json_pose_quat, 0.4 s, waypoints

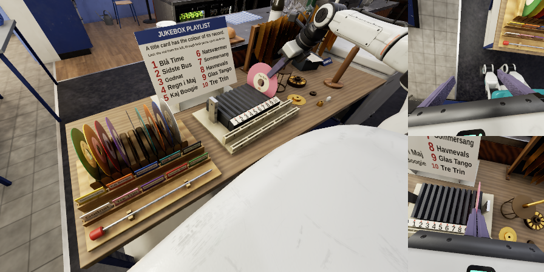R 448 -704 945, 47 -4 -88, -10 -100 -1, 1. L 270 280 1062, 0 0 -100, 12 -99 0, 128. Base. Head -41 49. Camera 129 -51 1303, 50 -43 -75, -65 -76 0
{"right": {"position": [0.448, -0.704, 0.945], "rotation": [0.010, 0.969, -0.049, 0.243], "gripper": 0.001}, "left": {"position": [0.270, 0.280, 1.062], "rotation": [0.001, -0.998, -0.059, 0.000], "gripper": 0.128}, "base": [0.000, 0.000, 0.000], "head": [-0.709, 0.848]}

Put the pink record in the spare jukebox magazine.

{"right": {"position": [0.449, -0.705, 0.946], "rotation": [0.009, 0.969, -0.049, 0.244], "gripper": 0.013}, "head": [-0.709, 0.846]}
